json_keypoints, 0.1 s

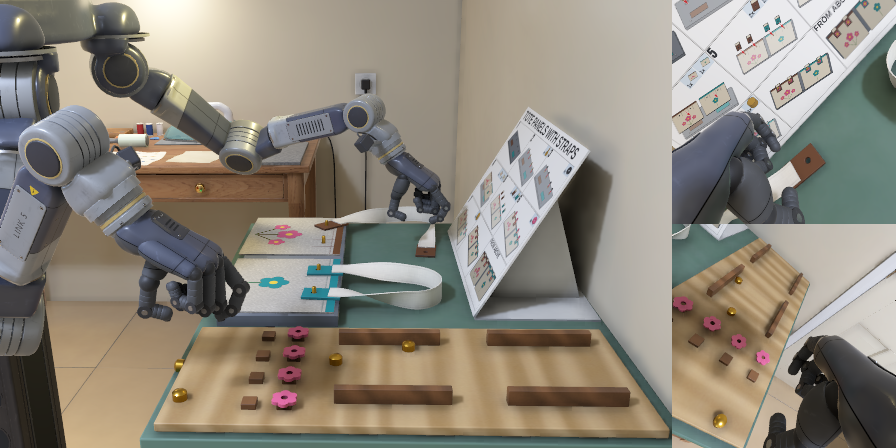R 371 -440 128, 0 0 -100, 100 0 0, 30, tips 16 16 107, 16 78 108, 6 44 74, -10 40 66, -21 39 59. L 658 155 56, -2 0 -100, -96 26 1, 27, tips 16 -18 107, 16 -77 108, 6 -44 75, -10 -40 66, -21 -39 60. Base. Camera 571 -1152 473, -5 95 -30, 100 5 -1
{"right": {"points": [370.8, -439.9, 247.9, 346.0, -439.9, 127.9, 395.9, -440.0, 127.9], "thumb": [15.6, 16.2, 106.8], "index": [16.1, 78.2, 107.9], "middle": [6.2, 43.9, 74.3], "ring": [-9.8, 39.9, 65.7], "little": [-21.1, 38.7, 59.2]}, "left": {"points": [660.3, 155.6, 176.0, 635.6, 161.4, 56.3, 681.2, 149.0, 55.7], "thumb": [15.8, -17.9, 106.7], "index": [16.4, -76.6, 107.8], "middle": [6.3, -43.7, 74.5], "ring": [-9.8, -40.3, 66.2], "little": [-21.4, -39.4, 59.8]}, "base": [0.0, 0.0, 0.000]}

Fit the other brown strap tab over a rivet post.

{"right": {"points": [370.8, -440.0, 248.0, 346.0, -439.9, 128.0, 396.1, -440.0, 128.1], "thumb": [15.5, 16.0, 106.7], "index": [16.1, 78.3, 107.9], "middle": [6.2, 43.9, 74.4], "ring": [-9.8, 39.8, 65.2], "little": [-21.0, 39.1, 58.4]}, "left": {"points": [673.5, 147.4, 159.9, 650.5, 150.4, 39.9, 697.1, 143.9, 40.0], "thumb": [15.8, -17.8, 106.8], "index": [16.3, -76.6, 107.2], "middle": [6.3, -43.8, 74.9], "ring": [-10.1, -40.4, 65.9], "little": [-21.5, -39.5, 60.2]}, "base": [0.0, -0.2, 0.000]}
